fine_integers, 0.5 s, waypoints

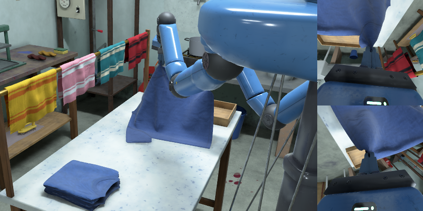R 596 38 241, 47 13 -87, 43 83 36, 3. L 743 230 310, 43 -6 -90, 50 85 18, 5. Base. Camera -790 598 759, 90 -21 -39, -21 -98 5
59570,3765,24096,7283,25852,3676,332,74282,23047,30979,7545,25911,881,502,0,0,0

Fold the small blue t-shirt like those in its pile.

60869,2744,32142,6030,24383,4534,31,75006,22529,39370,6975,25134,1440,627,0,5,-2
